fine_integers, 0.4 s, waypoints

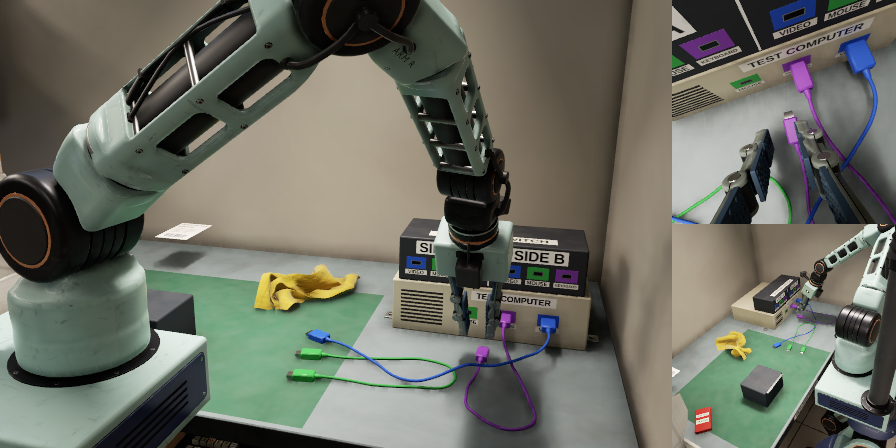R 426 -368 887, 45 -3 -89, -6 -100 0, 26. Base. Camera -460 -438 1282, 91 30 -27, 31 -95 -1
42609,-36806,88655,30396,-903,7313,2601,0,0,0

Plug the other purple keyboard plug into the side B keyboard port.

43090,-37619,84467,30402,-776,7319,2601,11,-3,2
